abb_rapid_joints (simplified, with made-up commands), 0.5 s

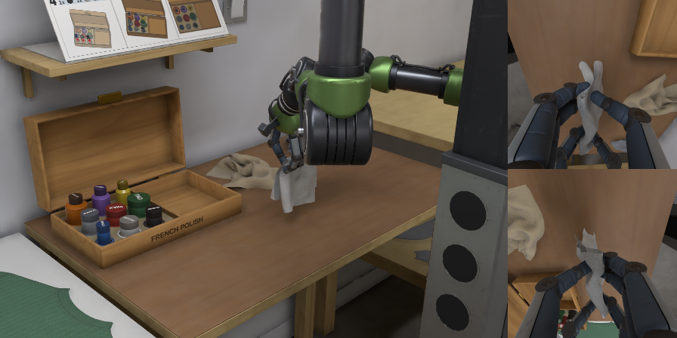R joints -28 -17 111 -17 -52 -147, 404 -71 967, 7 11 -99, -100 -3 -7, 0, tips 0 -6 142, 12 6 145, -12 6 145. L joints -38 -13 108 -27 -59 -131, 401 17 967, 7 -10 -99, 100 4 7, 0, tips 0 6 140, 12 -11 145, -12 -9 144. Torso joints 826. Base. Camera -595 947 1527, 71 -59 -39, -64 -77 1
T_ROB_R: MoveAbsJ [-27.5,-17.4,111.2,-16.9,-52.1,-147.1], v10, fine, tool0;
T_ROB_R: g_MoveTo 0.0;
T_ROB_R: Set_thumb [0.0,-6.0,142.2];
T_ROB_R: Set_index [11.5,6.5,144.9];
T_ROB_R: Set_middle [-11.5,6.4,145.2];
T_ROB_L: MoveAbsJ [-38.2,-12.9,107.5,-27.0,-58.7,-131.0], v10, fine, tool0;
T_ROB_L: g_MoveTo 0.0;
T_ROB_L: Set_thumb [0.0,5.7,140.2];
T_ROB_L: Set_index [11.5,-10.7,145.0];
T_ROB_L: Set_middle [-11.5,-9.0,144.4];
Set_torso [826.2];
Set_base [0.0,0.0,0.0];

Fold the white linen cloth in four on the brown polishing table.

T_ROB_R: MoveAbsJ [-27.2,-17.5,111.2,-16.6,-51.9,-147.5], v300, fine, tool0;
T_ROB_R: Set_thumb [0.0,15.6,129.3];
T_ROB_R: Set_index [11.5,-11.8,135.4];
T_ROB_R: Set_middle [-11.5,-13.5,134.7];
T_ROB_L: MoveAbsJ [-38.4,-12.7,107.4,-27.2,-58.9,-130.7], v300, fine, tool0;
T_ROB_L: Set_thumb [0.0,-11.5,130.8];
T_ROB_L: Set_index [11.5,8.1,135.7];
T_ROB_L: Set_middle [-11.5,8.0,135.5];
Set_base [0.0,111.7,-0.2];
